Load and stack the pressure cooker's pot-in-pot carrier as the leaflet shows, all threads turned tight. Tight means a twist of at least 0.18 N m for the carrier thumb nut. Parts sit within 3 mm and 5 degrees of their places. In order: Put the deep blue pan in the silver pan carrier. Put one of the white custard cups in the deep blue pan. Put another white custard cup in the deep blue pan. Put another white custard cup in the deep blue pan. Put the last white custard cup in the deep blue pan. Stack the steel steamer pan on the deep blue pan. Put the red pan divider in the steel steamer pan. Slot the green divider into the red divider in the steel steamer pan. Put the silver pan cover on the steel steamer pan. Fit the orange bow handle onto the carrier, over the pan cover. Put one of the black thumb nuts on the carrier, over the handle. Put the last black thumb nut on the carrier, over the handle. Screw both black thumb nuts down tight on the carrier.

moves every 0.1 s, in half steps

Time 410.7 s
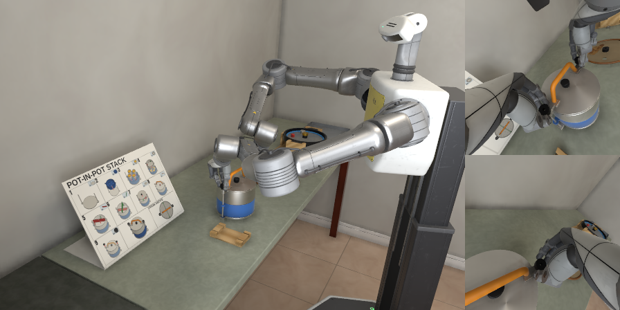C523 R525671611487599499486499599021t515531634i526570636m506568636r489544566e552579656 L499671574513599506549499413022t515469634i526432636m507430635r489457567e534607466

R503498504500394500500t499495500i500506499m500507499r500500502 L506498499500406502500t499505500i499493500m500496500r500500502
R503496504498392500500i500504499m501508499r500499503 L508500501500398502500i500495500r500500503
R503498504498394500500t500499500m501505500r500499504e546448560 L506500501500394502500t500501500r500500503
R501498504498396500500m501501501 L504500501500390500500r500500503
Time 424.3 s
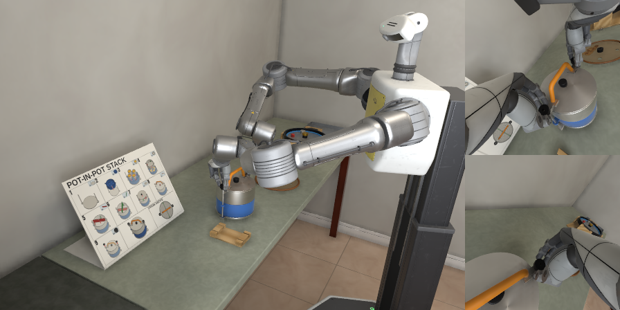C523 R525671611487599501502500600021t515530635i526569636m507565635r489544567e551582656 L500671574513599506537501407023t515469634i526431634m506428635r489456566e532600467

Rt499495499i500506499m500508500r500500501
Rm500510500r500500503 Lt500501499i500499500m500499500
Rt500498500m500509500
R504498499500496502500t500501500i499501500m500503500r500500503 L504498499500498500500
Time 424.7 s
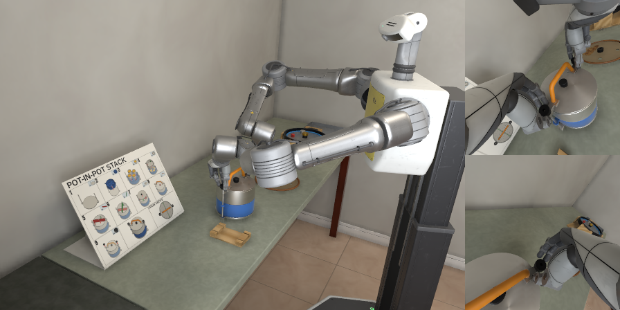C523 R525671611486599501501500600033t514526634i526575635m507576635r489544570e551582656 L499671574513599506538501407026t515471633i525430634m507426635r489456566e532600467

R502498502500458502500m500499500 L506500499498466500500e513544492
R501500504500414500500i500499500e516454530 L506502497498428500500
R503498504500394500500i500499500 L506500497500406500500r500500501
R503496504500390502500 L504496499500398502500t500502501i500498501r500500503
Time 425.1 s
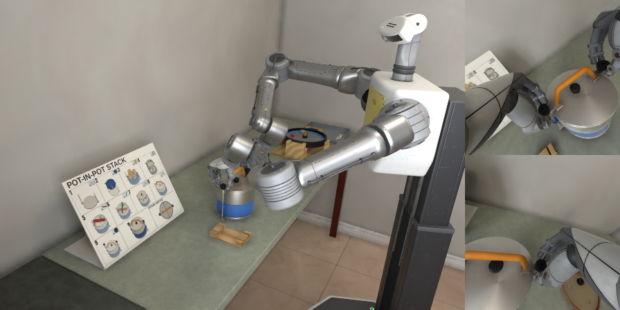C523 R525672611488599492443500582031t515527634i526574635m507574635r489544571e555574661 L500671574509599511579499439026t515470633i526430634m506426635r489456567e536614466

R501496504500392502500 L504498501500394502500i500497501r500500504
R501498504500396500500e550450560 L504500503498390502500
R501498504500400500500 L504500503498386502500t500501500i500498500r500500502
R498498502498408500500t500501500i500499500 L504498501498390502500t500498500i500501500m500501500e513552615
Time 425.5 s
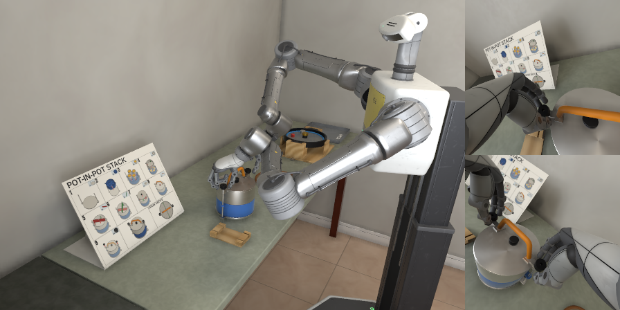C523 R525672612497599487402499519031t515527634i525574635m507574635r489544571e565564674 L500671575498599515599499516030t515472634i526427635m506426635r489456571e541630481

R500496502498440500500t501505500i500496500m500496500 L506500499498426500500t501495500i500505500m500504500r500500501
Rt501508500i500492500m500493500 Lt501492500i500508500m500508500
Rt502510500i500490500m500490500 L501500496t502490500i500510500m500510500
R501498496500506500500t500500499i500500499m500501500 L501498496498506500500t500499500i500499500m500500499
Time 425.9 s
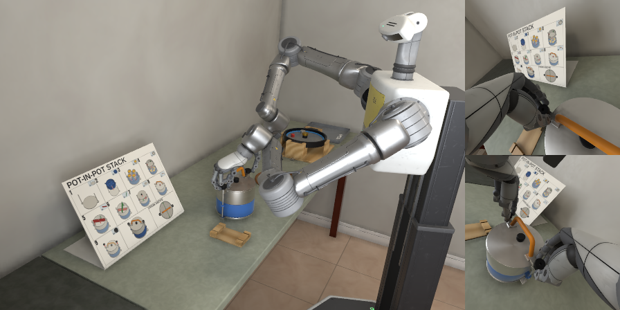C523 R525671612499599486400499502019t515532635i526568636m507567635r489544571e569560677 L500671575495599513593500537019t516467635i526433636m507431636r489456571e542634491

R502500498500536500500t500506497i499499498m500502499r500500499 L502500498498544500500t500494498i499500499m500501498r500500498
R503500496498572500500t501512496i499496498m500499498r500500497e464538471 L500500498500586500500t501487495i499503498m500504497r500500497e486458411
R503498494500594500500t501514496i499494499m500496498 L499498496502608500500t501487495i499505498m500506497r500500497
R501498492502602500500t501514497i499493499m500495499r500500497 L497498494502612500500t501486495i499507498m500509497r500500497e487434405
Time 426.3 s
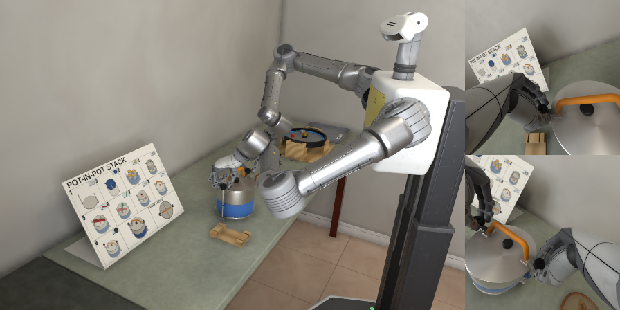C523 R525672612492599488415500553019t516533633i526569635m507567633r489544568e563566672 L500672575504599512597500475017t516465633i525433634m507430635r489456568e540627476

R501498494502606500500t501514496i499492498r500500497 L496498497502608500500t501487496r500500497
R499500496502610500500t501514496r500500497 L498496498502604500500t501487496i499505499m500508498r500500497
R499500496502610500500t501515496r500500497e459554437 L498496498502598498500t501486496i500503499r500499497e487450478
R499498494500606500500t501514496m500497499 L496498499504590497500t501487496m500506498e465396507
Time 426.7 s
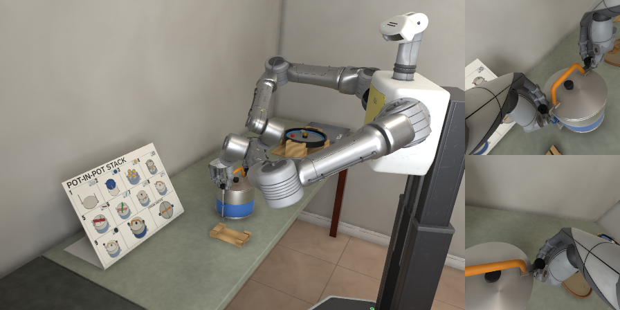C523 R525671612486599497478500598018t516534634i526569635m507566634r489544565e554578660 L501672575512599506554499416017t516466633i525435634m507431635r489456564e536613466

R499498496502576500500t500506498i499497499m500499499r500500499 L496496499504562499500t500494499i500502500m500503499r500500499
Rt500499500i500499500m500500499r500500502 L494494499t500500499i500499500m500499500r500501502
R500500500t500499500i500501500m500501500r500500502 Lt500501500
R500500500500498502500 Lt500501500i499499500m500499500
